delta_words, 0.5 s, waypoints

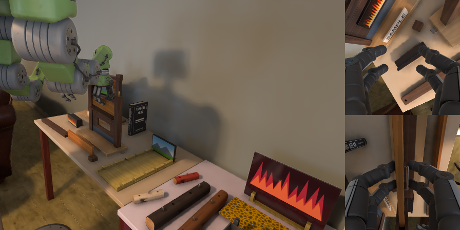R -336 396 1168, 2 100 1, -68 2 -73, 13, tips 18 -14 146, 18 15 146, -18 15 146, -18 -14 146. L -574 433 1330, 37 85 38, 16 35 -92, 51, tips 19 34 147, 18 -34 147, -18 -33 146, -18 34 147. Base. Camera 627, 4 35 94, 99 -11 0

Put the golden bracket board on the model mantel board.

R down 6 away 1 tipaway 0 close 13t500519491i500472486m500472486r500527486 L right 0 open 1t500500500i500499500m500499500r500500500 B500500500
